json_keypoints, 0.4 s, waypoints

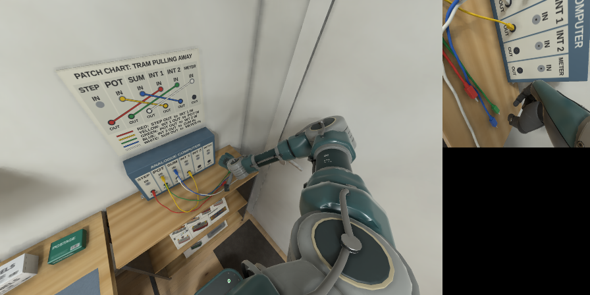R 506 -347 74, 23 -54 -81, 92 39 -1, 9, tips 15 30 124, 15 64 125, 7 43 74, -10 40 66, -21 39 59. Base. Camera 105 -30 735, 59 -38 -71, -54 -84 0
{"arm": {"points": [479.4, -281.9, 171.0, 493.2, -352.6, 74.0, 519.7, -341.3, 73.8], "thumb": [15.5, 29.9, 124.0], "index": [15.1, 64.3, 125.1], "middle": [6.6, 43.2, 73.9], "ring": [-9.8, 40.1, 65.8], "little": [-21.2, 38.8, 59.4]}, "base": [0.0, 0.0, 0.000]}

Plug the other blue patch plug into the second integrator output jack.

{"arm": {"points": [475.7, -315.6, 150.6, 481.2, -387.6, 53.7, 508.5, -379.6, 53.5], "thumb": [15.6, 30.1, 124.0], "index": [15.0, 64.1, 125.1], "middle": [6.6, 43.3, 74.2], "ring": [-9.9, 40.2, 65.4], "little": [-20.9, 38.8, 59.4]}, "base": [0.1, -0.1, 0.000]}
